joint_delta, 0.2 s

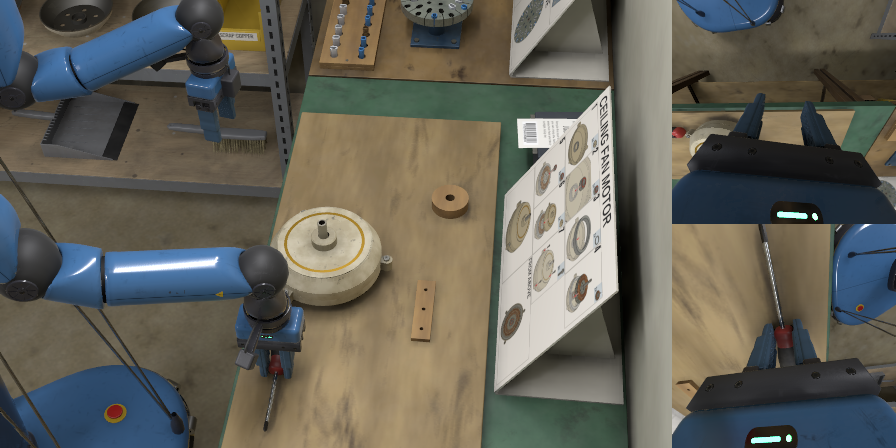R joints -9 14 69 0 -83 -75, 506 -147 30, 0 0 -100, -100 9 0, 26. L joints 10 -6 116 0 -110 -27, 388 271 158, 1 0 -100, 30 96 0, 52. Torso joints 828. Base. Camera 717 -1154 1436, -7 68 -73, 100 4 -6

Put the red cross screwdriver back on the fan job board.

R500502492500507500475 L499502498500499501500 B500500500
